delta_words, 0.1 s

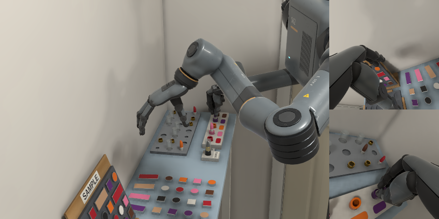R 169 769 1628, 0 100 1, -46 -1 89, 0, tips 18 37 123, 24 53 123, 6 55 124, -14 43 57. L -25 547 1090, 0 100 0, 100 0 6, 96, tips 17 13 122, 29 -106 123, 6 -107 125, -18 -107 121. Base. Camera 821, -2 42 91, 100 4 0

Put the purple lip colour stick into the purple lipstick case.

R right 2 down 10 away 1 tipnear 1 tipright 1 close 1t501512496i500498499m500493498r500500500 L left 2 away 2 tipaway 0 B500500500
